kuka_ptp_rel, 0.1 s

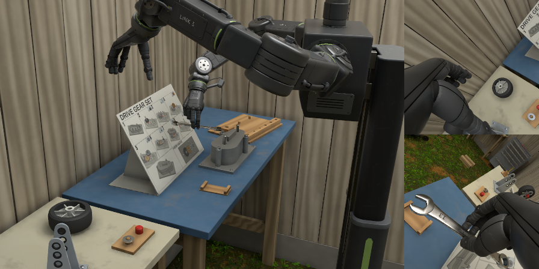R joints 87 54 -111 102 119 -43 -62, 458 -157 207, 1 2 -100, 0 100 2, 8, tips 11 29 104, 20 50 105, 5 50 106, -9 36 47, -18 35 42. L joints 127 71 -105 101 103 -71 6, 512 319 503, 0 0 -100, -90 43 0, 81, tips 13 10 103, 18 -89 104, 3 -90 105, -11 -90 102, -24 -88 86. Torso joints 874. Base. Camera 148 1357 782, 18 -91 -37, -98 -20 2

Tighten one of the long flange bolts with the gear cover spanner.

R: PTP_REL {A1 -0.63, A2 -1.02, A3 0.21, A4 -1.53, A5 1.20, A6 -2.56, A7 -4.35}
R: GRIP(0.0)
